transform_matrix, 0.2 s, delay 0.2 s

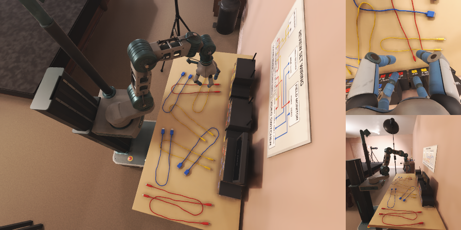R 552 230 201, 9 -3 -100, 89 46 6, 73, tips 0 -39 157, 57 0 162, 0 53 163, -31 0 162. Base. Camera 506 -336 1064, -13 36 -92, 99 11 -10
matrix: -0.452 0.888 0.089 0.552 0.889 0.456 -0.033 0.230 -0.070 0.064 -0.995 0.201; gripper: 0.073; thumb: 0.000 -0.039 0.157; index: 0.057 0.000 0.162; middle: 0.000 0.053 0.163; ring: -0.031 0.000 0.162
base: 0.000 0.000 0.000

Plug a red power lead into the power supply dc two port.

matrix: -0.205 0.976 0.070 0.561 0.978 0.207 -0.031 0.235 -0.044 0.063 -0.997 0.183; gripper: 0.065; thumb: 0.000 -0.039 0.158; index: 0.047 0.000 0.159; middle: 0.000 0.044 0.160; ring: -0.006 0.000 0.152
